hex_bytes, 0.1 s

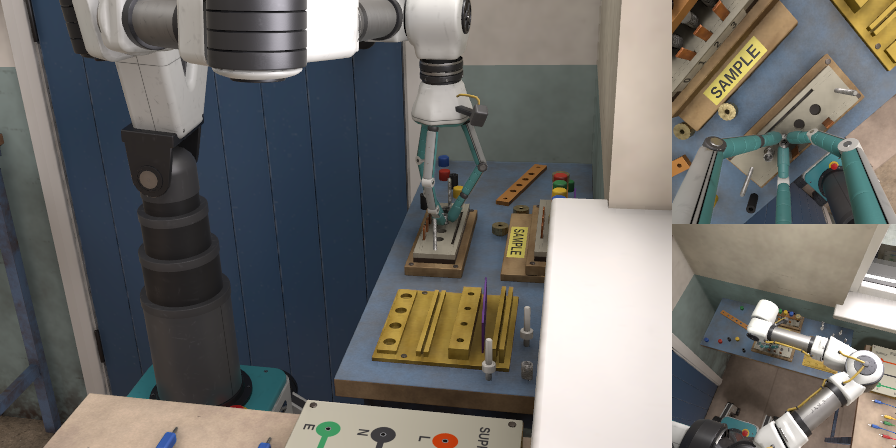R 124 525 1188, 0 100 0, -100 0 -2, 8, tips 0 -10 200, 9 6 200, -10 5 201. Base. Camera 569, -3 41 91, 100 7 0

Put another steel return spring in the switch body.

800800800800800800D868008037F28238197F97EC80C7FF800800800
